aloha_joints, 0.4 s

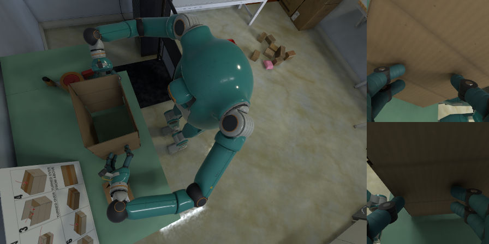R joints 34 51 -9 107 102 -80 39, 431 -160 148, 3 81 -59, 100 -3 0, 60, tips 0 -40 146, 12 37 146, -12 38 147. L joints 49 45 -17 80 115 -92 56, 473 148 161, -22 -87 -44, -82 -8 57, 60, tips 0 39 146, 12 -38 147, -12 -38 147. Torso joints 467. Base. Camera 416 304 931, -31 -23 -92, -90 39 21
[0.858, 0.789, -0.292, 1.405, 2.010, -1.608, 0.973, 0.48, 0.000, 0.039, 0.146, 0.012, -0.038, 0.147, -0.012, -0.038, 0.147, 0.596, 0.887, -0.150, 1.875, 1.772, -1.403, 0.673, 0.48, 0.000, -0.040, 0.146, 0.012, 0.037, 0.146, -0.012, 0.038, 0.147, 0.467, 0.000, 0.000, 0.000]

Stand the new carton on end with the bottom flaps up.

[0.847, 0.771, -0.301, 1.403, 2.001, -1.592, 0.959, 0.49, 0.000, 0.041, 0.147, 0.012, -0.038, 0.148, -0.012, -0.038, 0.147, 0.600, 0.867, -0.174, 1.861, 1.768, -1.404, 0.639, 0.48, 0.000, -0.039, 0.145, 0.012, 0.037, 0.148, -0.012, 0.039, 0.147, 0.467, 0.000, 0.000, 0.000]
